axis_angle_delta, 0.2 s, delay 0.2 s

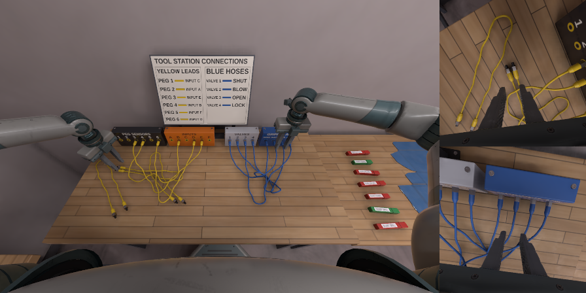R 584 -297 118, 0 0 -100, 0 -100 0, 30. L 507 484 82, 0 0 -100, 94 -33 0, 30. Base. Head 0 52. Camera 129 1 701, 61 0 -79, 0 -100 0

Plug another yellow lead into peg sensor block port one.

right position: 0.1 0.0 -0.1
left position: 2.4 -2.2 -6.2; rotation: 0.00 0.01 1.00 8.6
base: 0.0 0.0 0.0
